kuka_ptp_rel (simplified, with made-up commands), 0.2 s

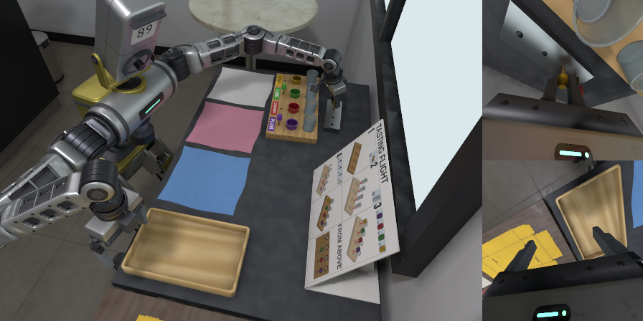R joints 146 84 -115 116 -70 115 -144, 305 -381 982, 0 0 -100, 0 100 0, 110. L joints 102 53 -113 53 92 -71 42, 577 521 839, 23 21 -95, -66 75 0, 19. Torso joints 272. Base. Camera 697 -627 1665, -28 62 -73, 90 43 1

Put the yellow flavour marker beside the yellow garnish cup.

L: PTP_REL {A1 0.88, A2 -0.05, A3 0.37, A4 -0.17, A5 -0.14, A6 -1.16, A7 -0.31}
L: GRIP(0.0)
